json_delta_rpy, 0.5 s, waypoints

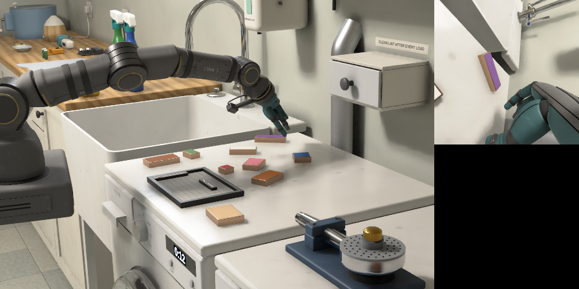R 733 132 904, 44 -23 -87, 47 88 0, 31, tips 12 9 105, 13 69 105, 5 36 62. Base. Camera 127 -1579 1373, 23 93 -27, 97 -25 -4

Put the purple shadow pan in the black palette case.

{"arm": {"position": {"x": -9.9, "y": 71.0, "z": -10.7}, "grip": 0.57, "thumb": {"thumb_x": 0.0, "thumb_y": -10.0, "thumb_z": 0.0}, "index": {"index_x": 0.0, "index_y": 10.0, "index_z": 0.0}, "middle": {"middle_x": 0.0, "middle_y": 0.0, "middle_z": 0.4}}, "base": {"forward": -0.1, "left": 0.0, "turn_left": 0.0}}
